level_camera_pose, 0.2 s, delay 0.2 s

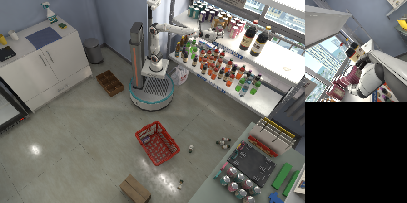R 646 1114 1661, 72 17 67, 68 1 -73, 58, tips 22 25 177, 34 105 178, 8 106 178, -14 61 80, -31 59 72. Base. Camera 2333, 0 81 59, 100 -1 0
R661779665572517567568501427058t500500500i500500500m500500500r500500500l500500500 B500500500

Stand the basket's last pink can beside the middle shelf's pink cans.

R674784678572517567568501427044t503532494i499484497m500482494l501500500
